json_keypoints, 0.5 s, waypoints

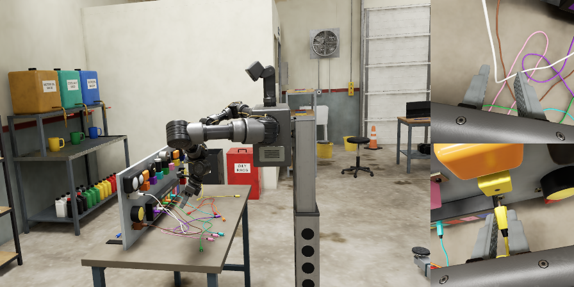R 609 -430 1057, 59 -3 -81, -5 -100 0, 14. L 480 199 983, 50 0 -87, 0 -100 0, 33. Base. Camera 23 1906 1584, 16 -97 -17, -99 -15 -5
{"right": {"points": [538.5, -427.1, 1153.6, 610.3, -413.1, 1056.9, 608.6, -447.3, 1056.8]}, "left": {"points": [419.7, 198.3, 1087.0, 479.5, 172.0, 982.9, 479.6, 225.3, 983.1]}, "base": [0.0, 0.0, 0.000]}

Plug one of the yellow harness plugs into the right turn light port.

{"right": {"points": [537.7, -426.8, 1153.4, 609.3, -416.3, 1056.7, 607.9, -443.8, 1056.6]}, "left": {"points": [419.2, 198.3, 1087.2, 479.0, 172.0, 983.1, 479.1, 225.3, 983.3]}, "base": [-0.1, 0.0, 0.000]}
